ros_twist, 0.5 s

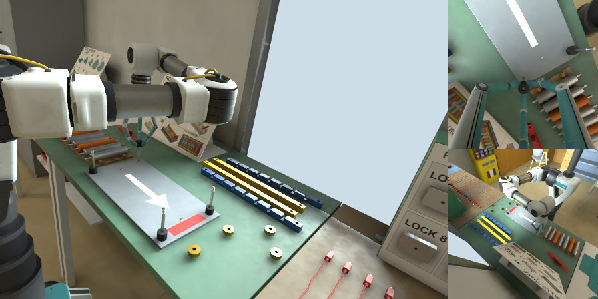R 409 93 83, 0 0 -100, -61 79 0, 17, tips 0 -14 198, 13 7 199, -14 9 199. Base. Camera 78 -716 453, 62 68 -38, 77 -62 16

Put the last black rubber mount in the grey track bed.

twist: {linear: {x: 0.001, y: -0.001, z: -0.096}, angular: {x: 0.00, y: 0.00, z: 0.00}}
gripper: {position: 0.003}
thumb: {thumb_x: 0.000, thumb_y: 0.000, thumb_z: 0.000}
index: {index_x: 0.000, index_y: 0.000, index_z: 0.000}
middle: {middle_x: 0.000, middle_y: 0.000, middle_z: 0.000}
cmd_vel: {linear: {x: 0.000, y: 0.000}, angular: {z: 0.000}}
